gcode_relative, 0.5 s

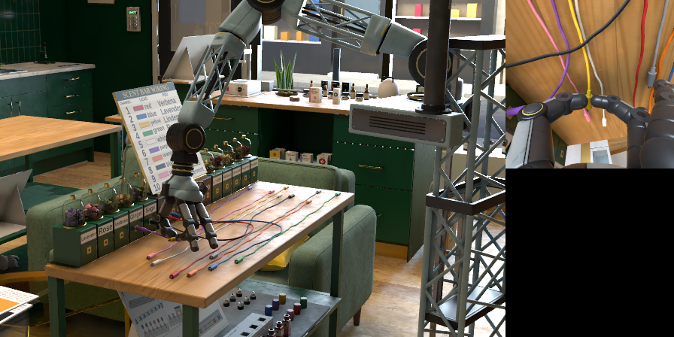R 487 573 912, -7 19 -98, -100 -1 6, 3, tips 0 -15 157, 30 113 166, 0 11 160, -30 103 173. Base. Camera -1014 1937 1569, 65 -73 -22, -74 -67 2

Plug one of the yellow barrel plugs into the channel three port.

G91 G1 X-0.6 Y-0.7 Z9.1 A0.0 B0.0 C0.0 S0.0
M100 (thumb) 0.0 -2.9 1.2
M100 (index) 0.0 -12.2 6.2
M100 (middle) 0.0 4.0 2.2
M100 (ring) 0.0 -2.9 1.0
